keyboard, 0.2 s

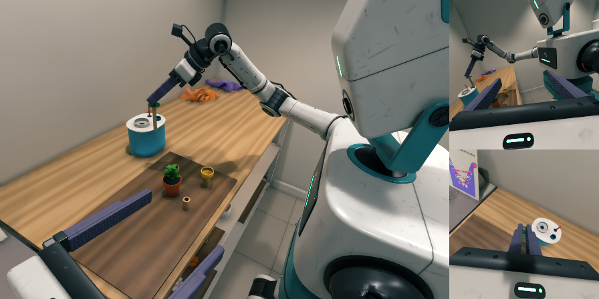R -177 314 681, -68 73 5, 8 1 100, 10. L -34 288 217, 59 7 81, 80 5 -59, 128. Base. Camera 590, 7 57 82, 99 -12 0

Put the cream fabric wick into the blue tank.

R> a26 f1 w38 e4 x10
